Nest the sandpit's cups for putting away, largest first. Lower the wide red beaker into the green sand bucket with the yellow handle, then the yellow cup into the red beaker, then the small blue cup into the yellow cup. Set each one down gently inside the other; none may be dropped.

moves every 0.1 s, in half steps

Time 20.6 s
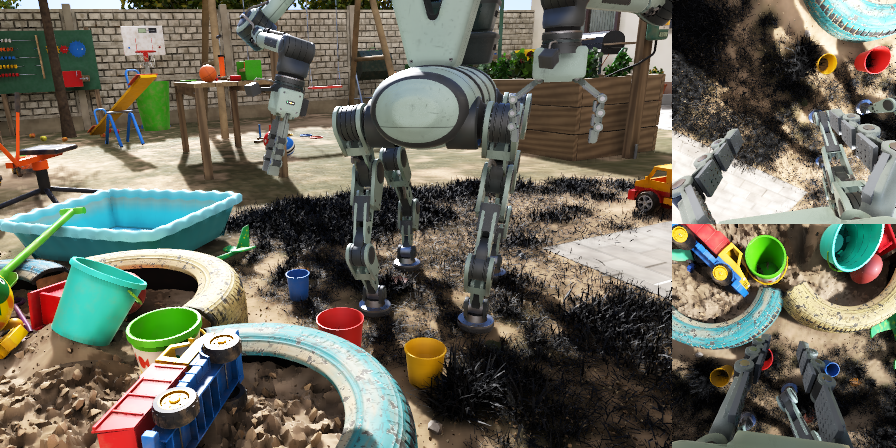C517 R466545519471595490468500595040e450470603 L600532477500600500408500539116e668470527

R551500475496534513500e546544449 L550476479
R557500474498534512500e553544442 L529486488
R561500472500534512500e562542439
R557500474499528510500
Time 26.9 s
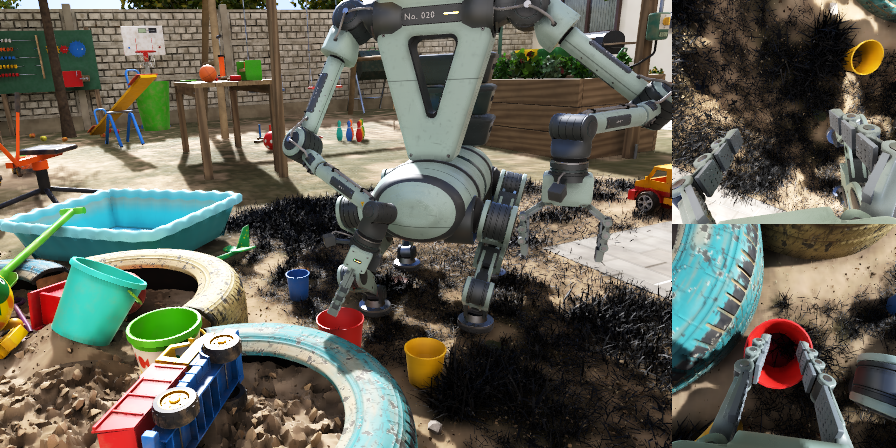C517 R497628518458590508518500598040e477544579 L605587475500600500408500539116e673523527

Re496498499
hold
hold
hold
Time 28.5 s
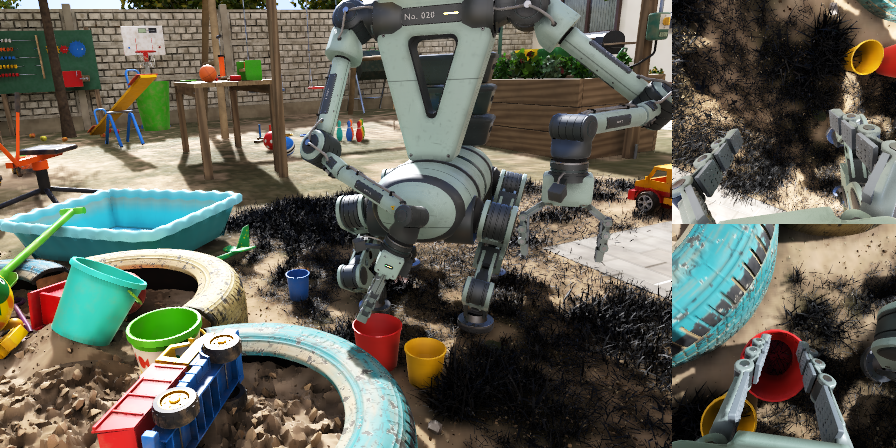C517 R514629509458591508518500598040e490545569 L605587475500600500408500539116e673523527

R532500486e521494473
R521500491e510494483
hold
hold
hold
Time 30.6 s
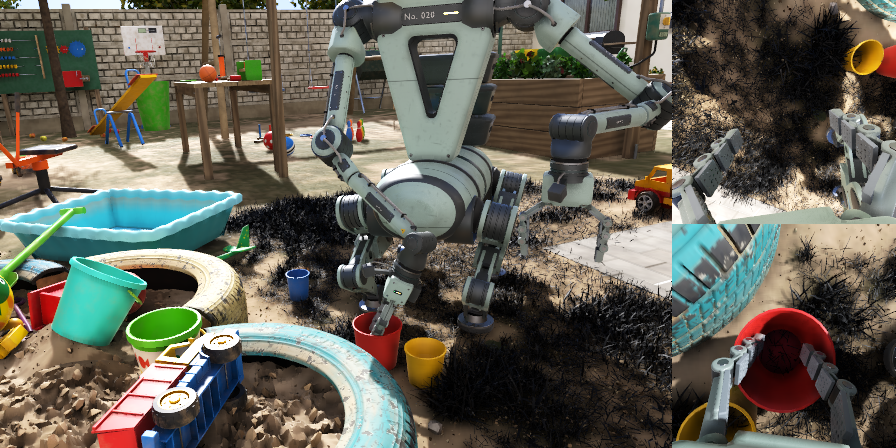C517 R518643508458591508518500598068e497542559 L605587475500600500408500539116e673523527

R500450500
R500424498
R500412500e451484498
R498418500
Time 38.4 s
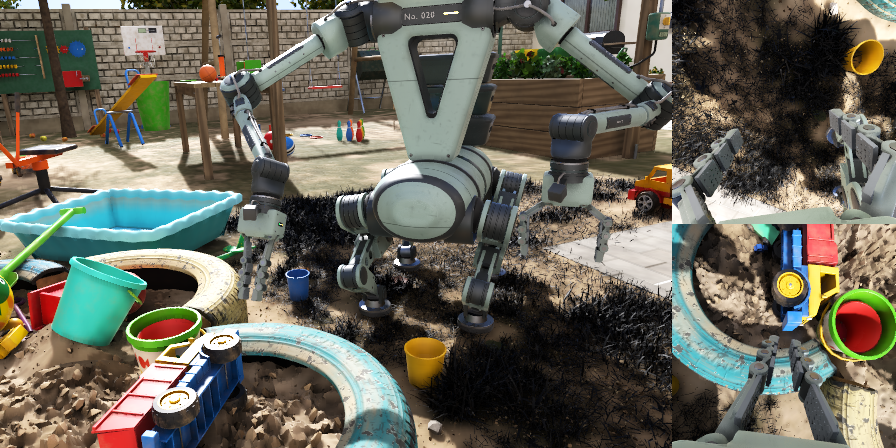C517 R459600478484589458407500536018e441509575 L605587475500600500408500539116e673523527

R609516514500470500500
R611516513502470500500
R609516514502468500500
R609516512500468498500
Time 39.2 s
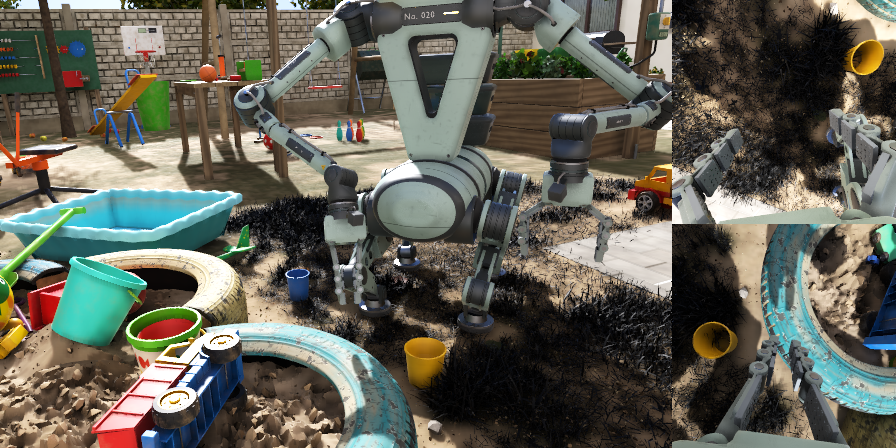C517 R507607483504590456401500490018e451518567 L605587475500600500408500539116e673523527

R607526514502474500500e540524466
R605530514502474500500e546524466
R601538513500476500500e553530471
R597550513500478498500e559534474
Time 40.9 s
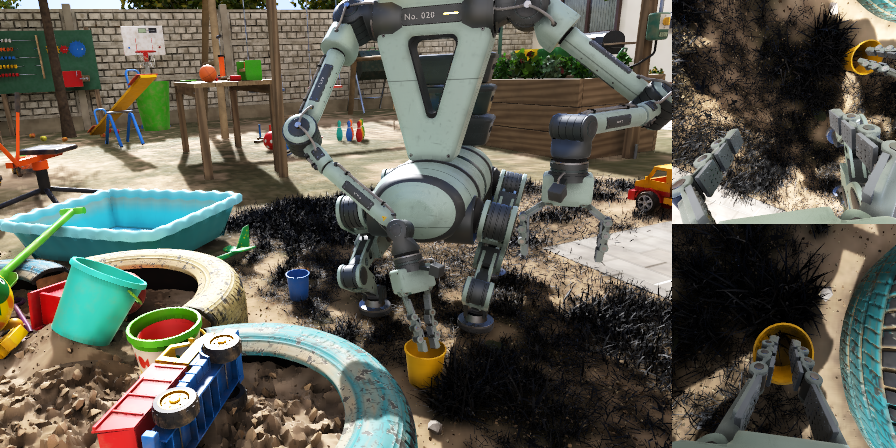C517 R545639488518590460409500458018e480535557 L605587475500600500408500539116e673523527

R500538502
R500528502500500500532
R500514500
hold
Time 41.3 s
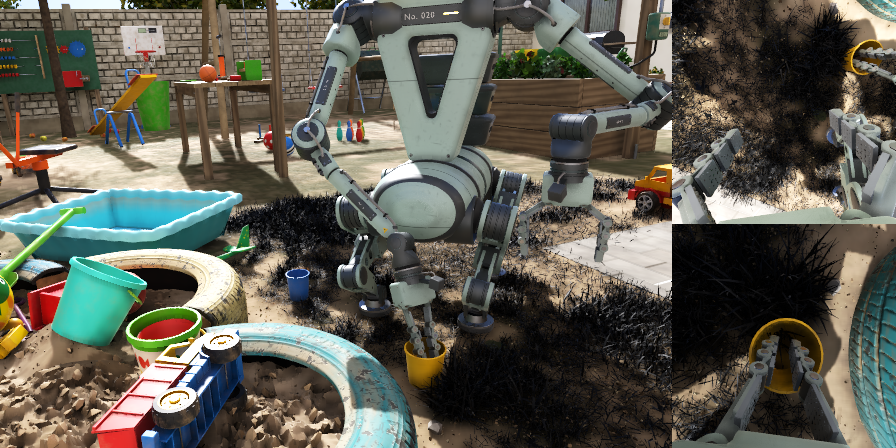C517 R545646488518590460409500458018e485538558 L605587475500600500408500539116e673523527

hold
R500500500
hold
hold
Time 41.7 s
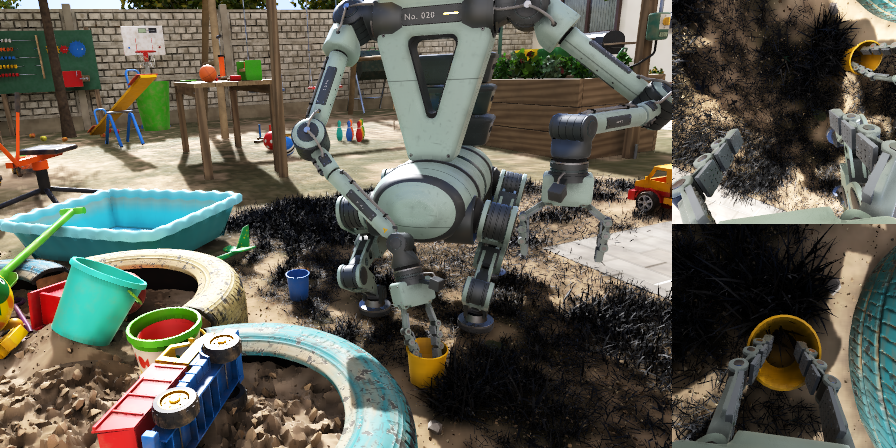C517 R545646488518590460409500458047e485538558 L605587475500600500408500539116e673523527

hold
hold
hold
R500476500e483488494
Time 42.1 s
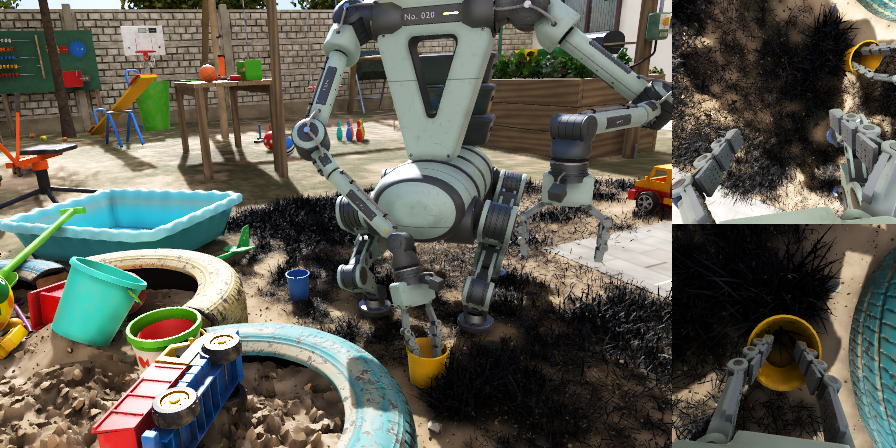C517 R545645489518590460409500458047e485538558 L605587475500600500408500539116e673523527

R500450500e465480495
R500424498e453472494
R500412498e449468495
R500416498e457470494
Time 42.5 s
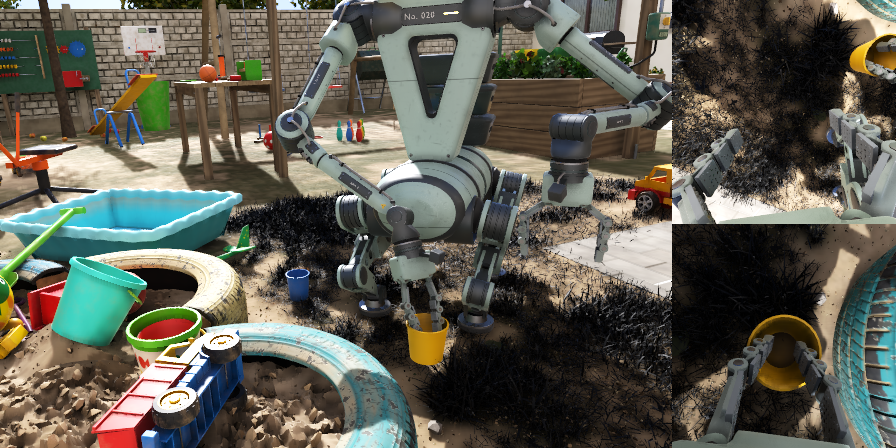C517 R545628488518590460409500458047e475532557 L605587475500600500408500539116e673523527

R500438500e471476494
R502466500
hold
hold
hold
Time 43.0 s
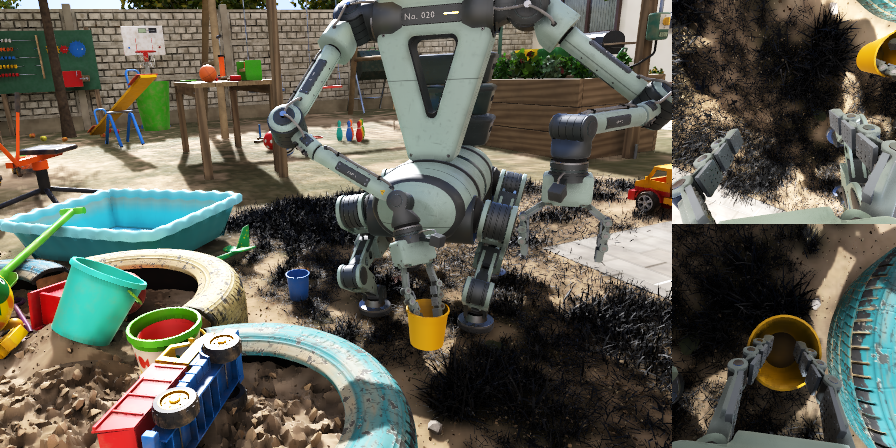C517 R545622488518590460409500458047e471529556 L605587475500600500408500539116e673523527

R498476500500504500500
R494448499500506500500
R481424496500510500500
R467410494500514500500e454464502
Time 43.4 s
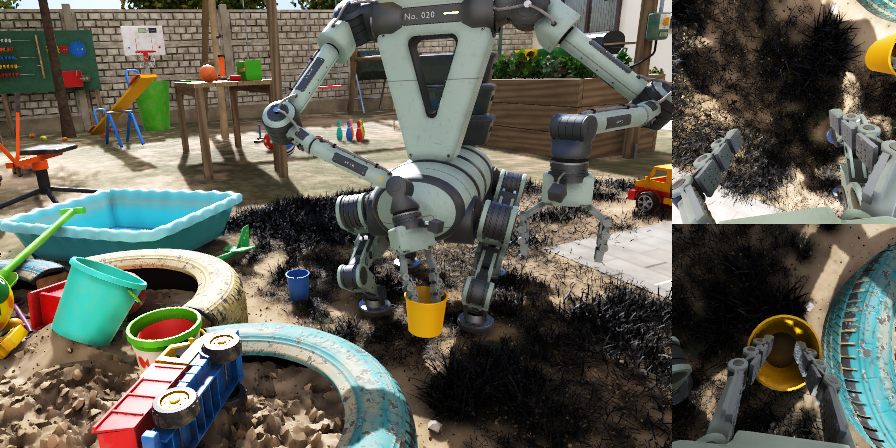C517 R543612488516590459407500463047e467526557 L605587475500600500408500539116e673523527

R447412493500518500500e448458507
R428422489500520500500
R414440489500520500500
R403454487500522500500
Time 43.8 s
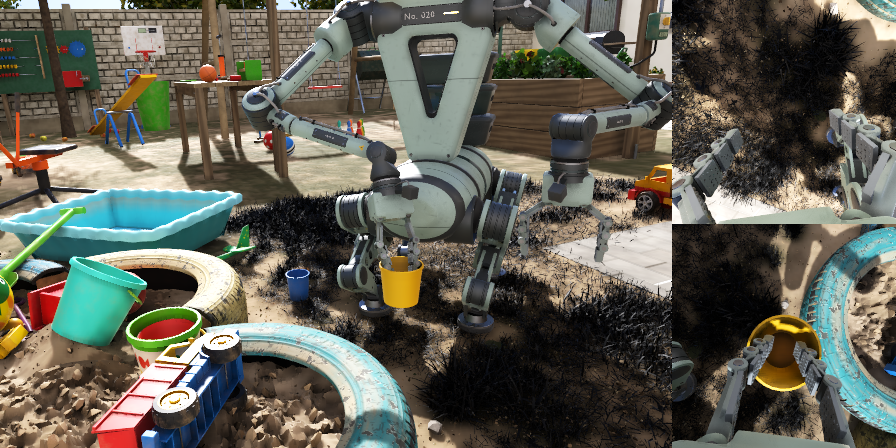C517 R528595486510590457403500476047e455517560 L605587475500600500408500539116e673523527

R395468486500524500500
R393478486500526500500e458468532
R393486488500526500500e464470531
R391490486500526500500e468476533
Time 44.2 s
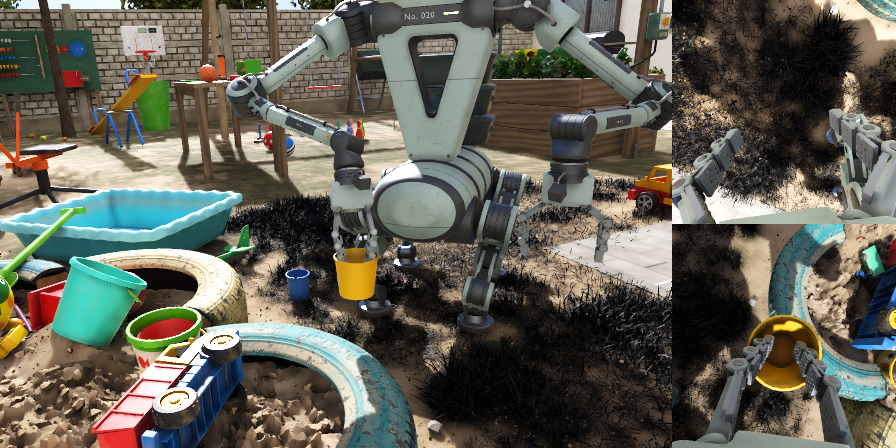C517 R505589484502590456400500495047e445510568 L605587475500600500408500539116e673523527

R391496486500528500500e474480530
R391498486500528500500
R389494487500528502500
R390496489500528502500
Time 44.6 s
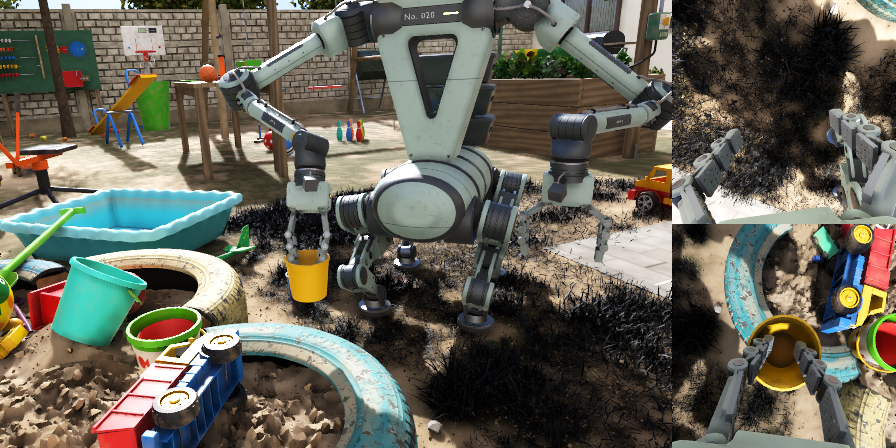C517 R481588481493590457401500516047e440506575 L605587475500600500408500539116e673523527

R391496486500528500500
R393496488500526500500e487482512
R391494486500526502500e489482508
R391496488500526502500e493486505
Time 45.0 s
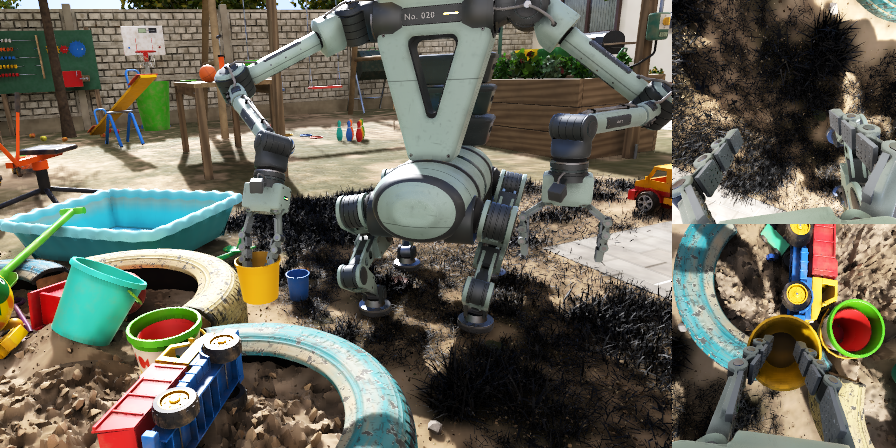C517 R457587478484590459407500536047e438503578 L605587475500600500408500539116e673523527

R393496488500524500500e494490503
R391494486500522500500e496488499
R391496488500522500500
R393498488498520502500
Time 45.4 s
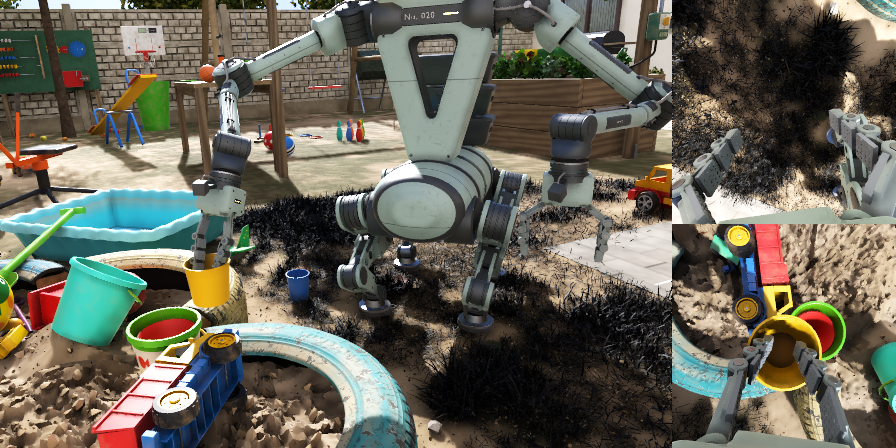C517 R433586475478590463414501552047e437501577 L605587475500600500408500539116e673523527

R395506488498518502500
R406514488500514500500
R434526493500510500500
R465532497500506502500
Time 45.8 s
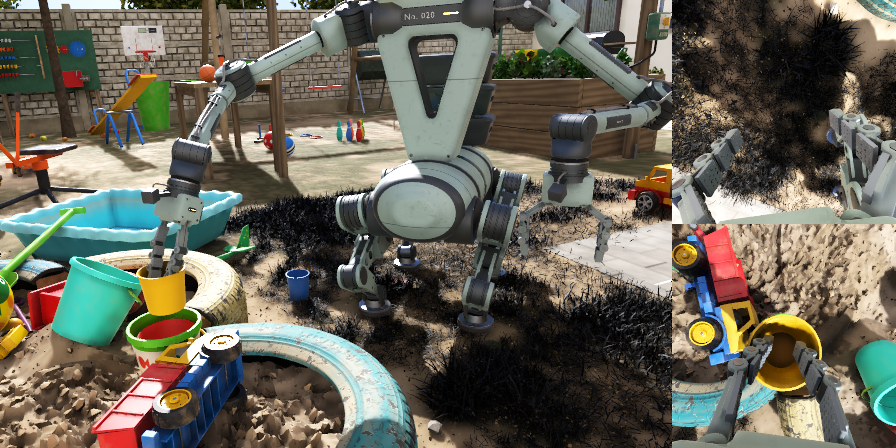C517 R413590473474590465421501561047e439502573 L605587475500600500408500539116e673523527

R490522497
R498508498498502502500
hold
R500500502500500500500
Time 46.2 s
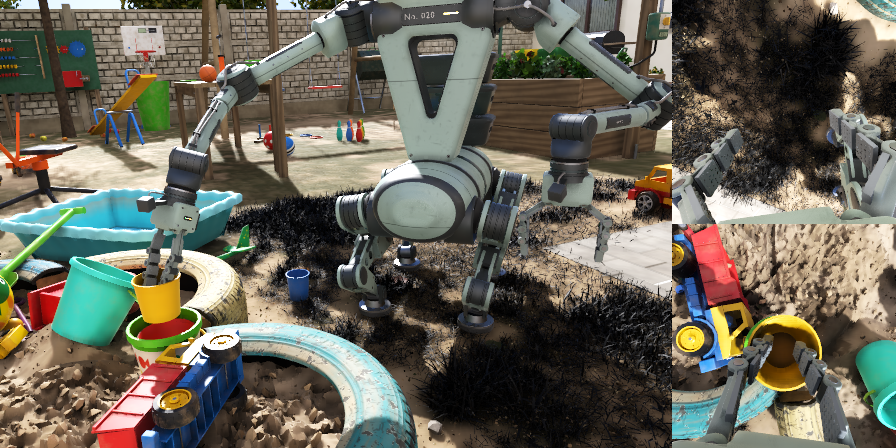C517 R411593473473590465422500562047e440504571 L605587475500600500408500539116e673523527

hold
hold
hold
R504516499
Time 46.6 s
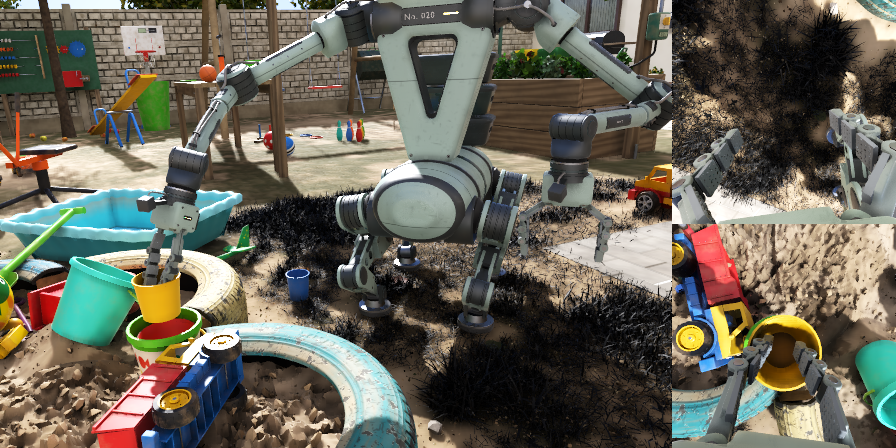C517 R411593473473590465422500562047e440504571 L605587475500600500408500539116e673523527

R506534501
R504554501
R502562500e525524478
R502570502e531528474
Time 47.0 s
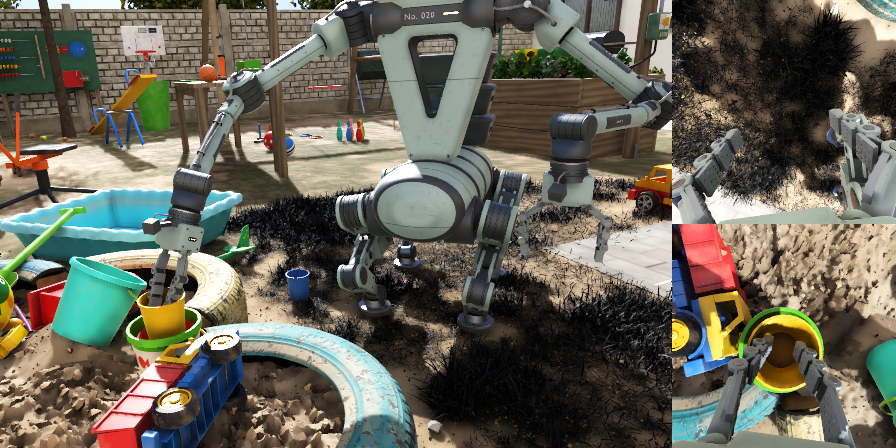C517 R412605473473590466422500562047e444508568 L605587475500600500408500539116e673523527

R500570500498500502500e537534473
R500572500e542538470
R500570500e552538463
R500560500
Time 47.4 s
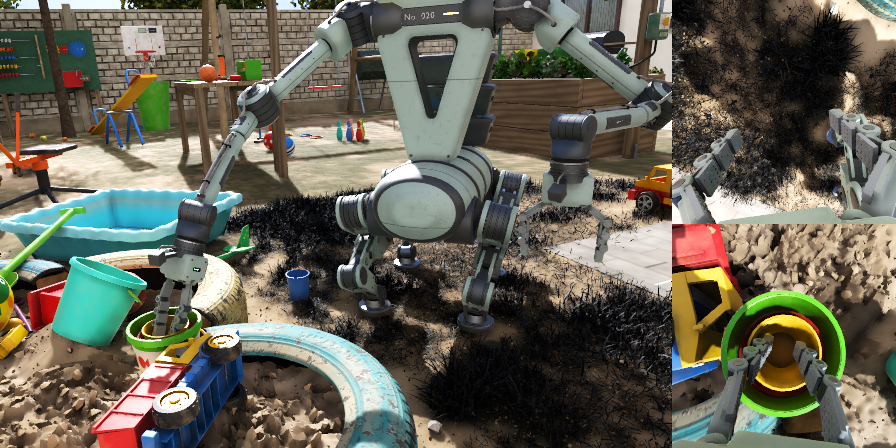C517 R412620473473590465421500562047e454516561 L605587475500600500408500539116e673523527

R502550500
R500534500
R500520502
R498508500
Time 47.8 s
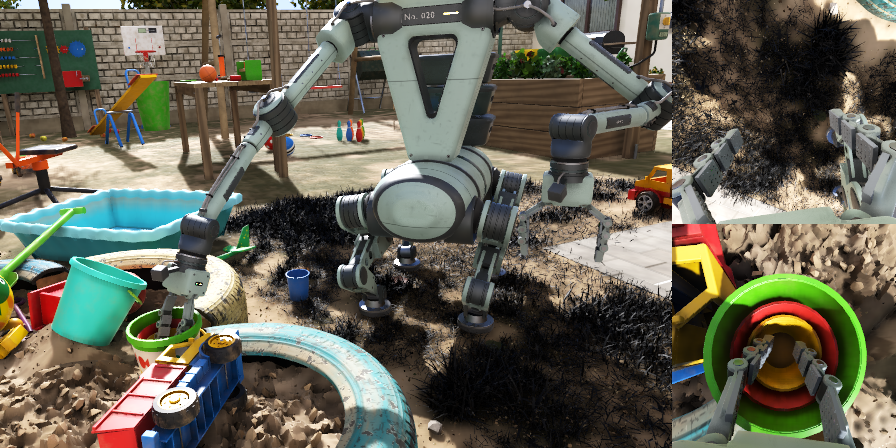C517 R412627473472589465421500562047e464521553 L605587475500600500408500539116e673523527

hold
hold
R502502502500500500490
R502502502500500500490
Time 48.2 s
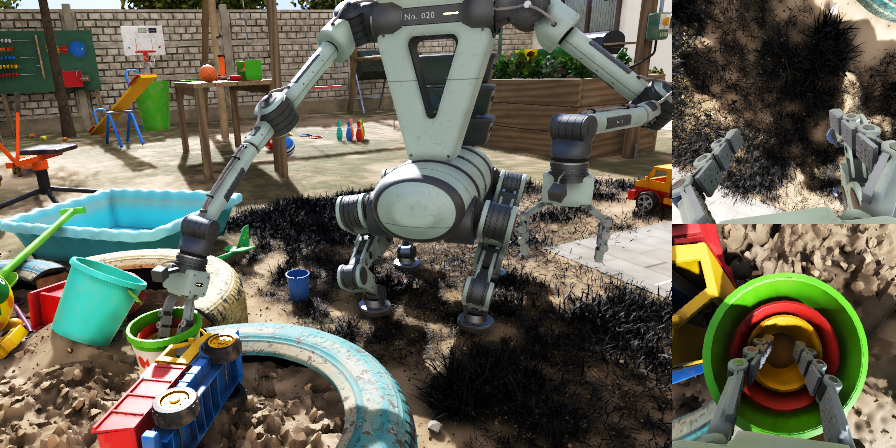C517 R412627473472589465422500562047e465521553 L605587475500600500408500539116e673523527

R502502500500500500490
hold
R500500500500500500490
R500498500500500500485
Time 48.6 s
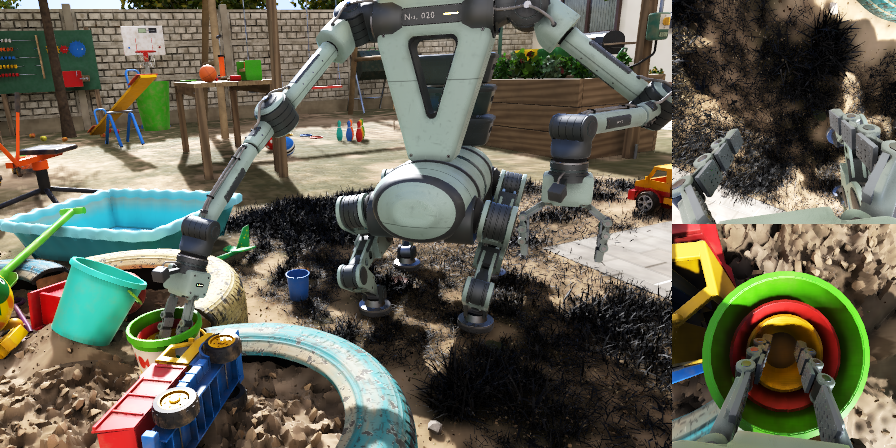C517 R412627473472589465422500562037e465521553 L605587475500600500408500539116e673523527

hold
R500500500
hold
hold
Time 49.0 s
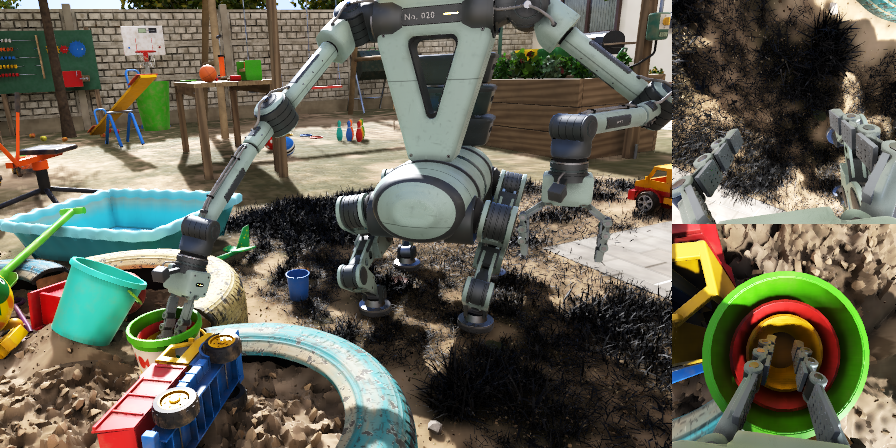C517 R412627473472589465422500562026e465521553 L605587475500600500408500539116e673523527

R499474496
R500448498
R498420502
R503406506500500500481e419442557
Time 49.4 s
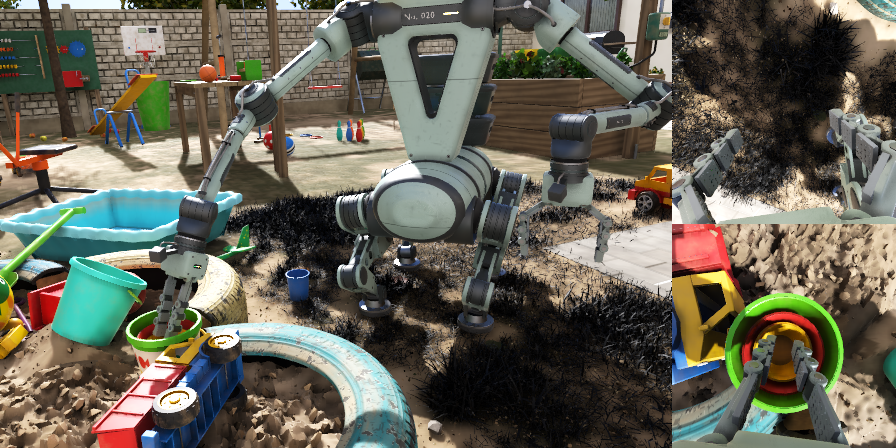C517 R412614473472589465422500562026e452516562 L605587475500600500408500539116e673523527

R507402523e424438567
R518416546e432446578
R530444571502500498500
R538468590
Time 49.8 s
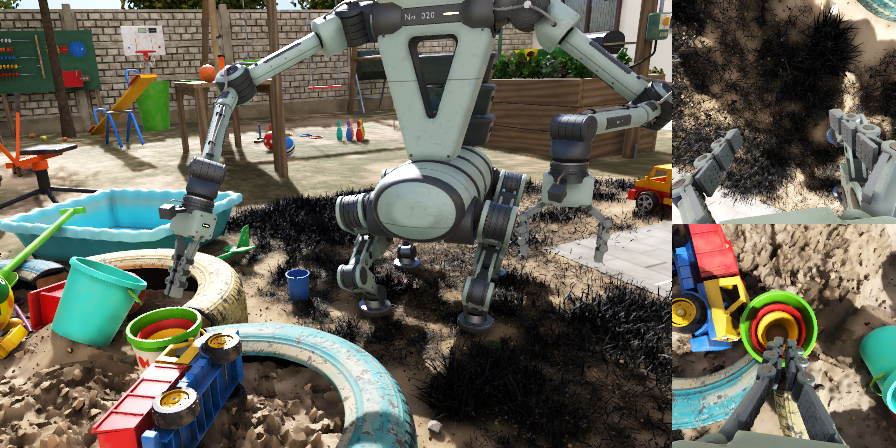C517 R417598485472589465422500562003e438504579 L605587475500600500408500539116e673523527

R542490599
R542502599
R542510599502500498500
R542514601e487478568
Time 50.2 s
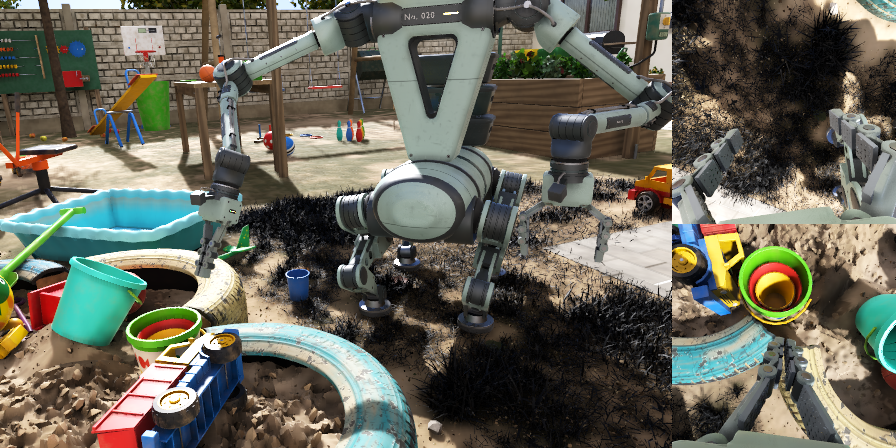C517 R426598507472589465422500562003e432500598 L605587475500600500408500539116e673523527

R544516601502500498500
R544516599
R542518599502500498500
R542518599
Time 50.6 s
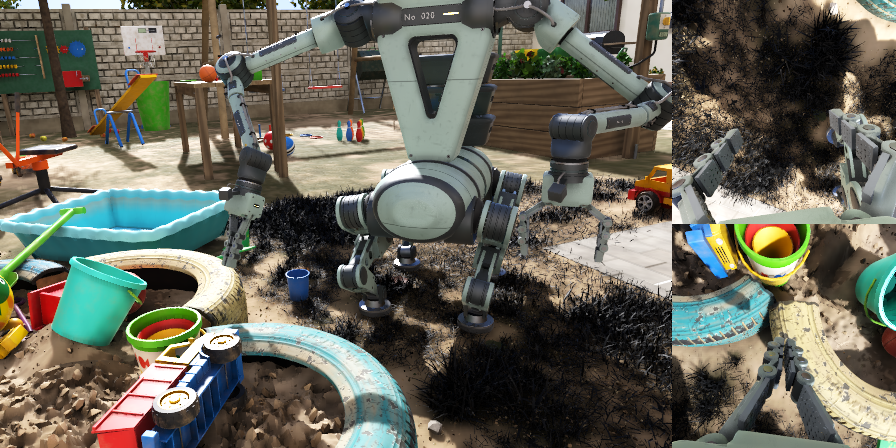C517 R436602529473590466422500562003e431495612 L605587475500600500408500539116e673523527

R541516597
R543516597502500498500
R543516597
R541516597504500499500
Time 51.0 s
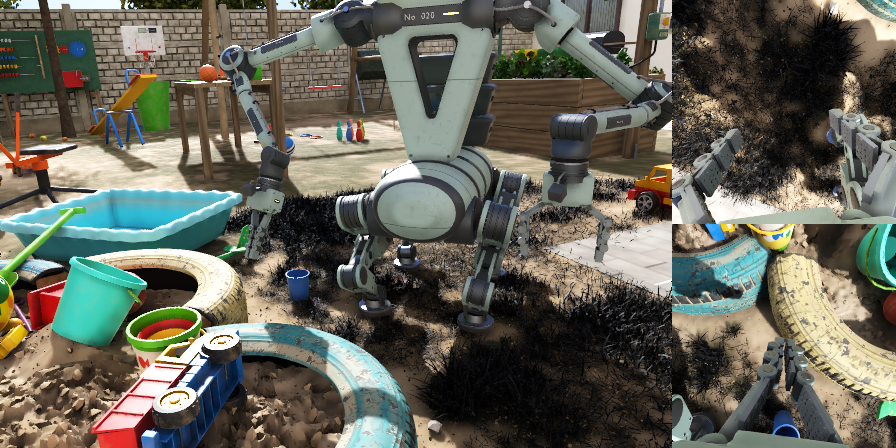C517 R445605550474590466422501562003e432491623 L605587475500600500408500539116e673523527

R542516599
R542518599
R541520597
R541522597502500498500e504492516
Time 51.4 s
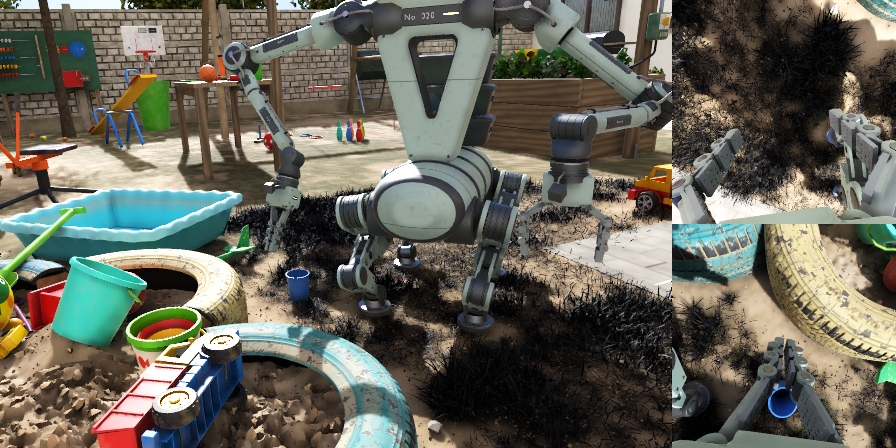C517 R455609572474591467422500562003e433488630 L605587475500600500408500539116e673523527

R541526597e504498512
R538532592
R540544591
R535554584
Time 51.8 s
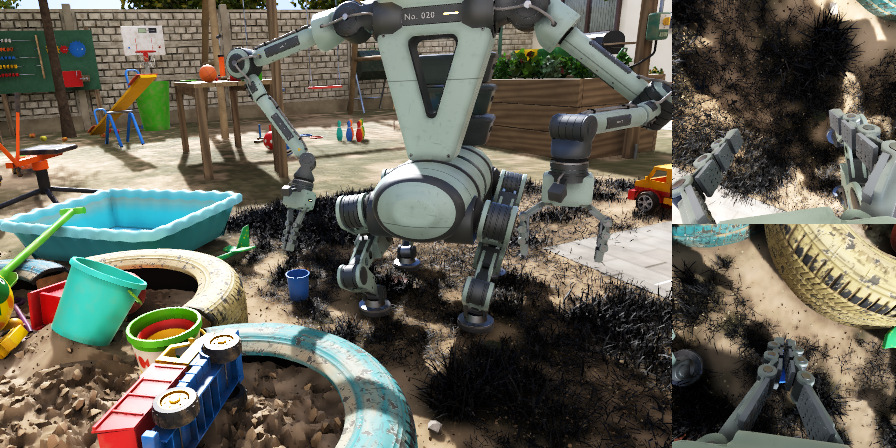C517 R464617592474591467422500562003e435490633 L605587475500600500408500539116e673523527

R529570569
R521578548
R512568527
R503548510
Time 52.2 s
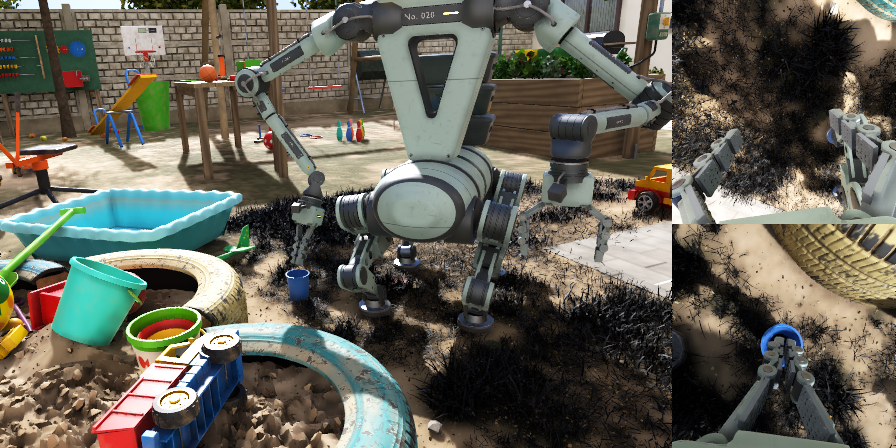C517 R467632601474591467422500562003e440503633 L605587475500600500408500539116e673523527

R500526502
R500508498502500498500e499504490
hold
hold
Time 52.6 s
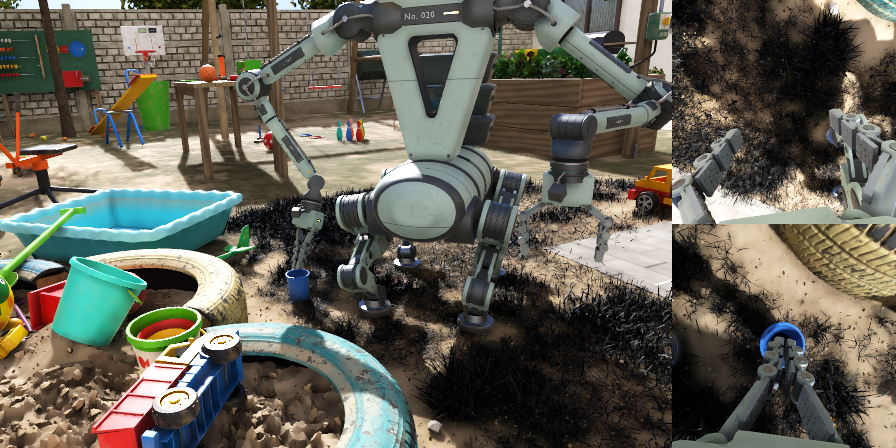C517 R467634601475591468422501562003e440506631 L605587475500600500408500539116e673523527

R495510495
R490522489
R495534491
R499540496
